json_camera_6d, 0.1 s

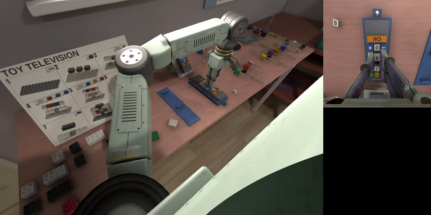R 239 -122 651, 0 63 78, -82 45 -36, 13. Base. Camera 496, 0 -63 -78
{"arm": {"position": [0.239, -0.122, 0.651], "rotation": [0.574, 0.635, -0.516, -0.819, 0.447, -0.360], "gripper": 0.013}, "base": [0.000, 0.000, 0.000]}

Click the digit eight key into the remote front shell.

{"arm": {"position": [0.240, -0.120, 0.653], "rotation": [0.574, 0.635, -0.516, -0.819, 0.447, -0.361], "gripper": 0.007}, "base": [0.000, 0.000, 0.000]}
